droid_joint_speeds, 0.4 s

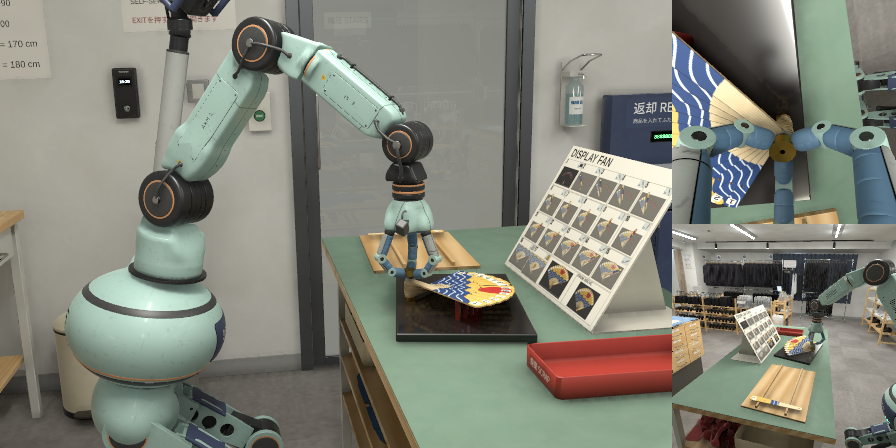R joints 34 21 97 8 53 -167, 403 -273 63, 0 0 -100, -63 77 0, 18, tips 0 -18 132, 14 8 131, -15 8 131. Torso joints 164. Base. Camera 110 -1499 452, 12 97 -22, 99 -13 -3

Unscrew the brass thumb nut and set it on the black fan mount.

[0.00, 0.00, 0.00, 0.00, 0.00, 1.13, 0.82, 0.000, -0.025, 0.008, 0.026, 0.014, 0.011, -0.027, 0.016, 0.011, 0.000, 0.000, 0.000, 0.000]
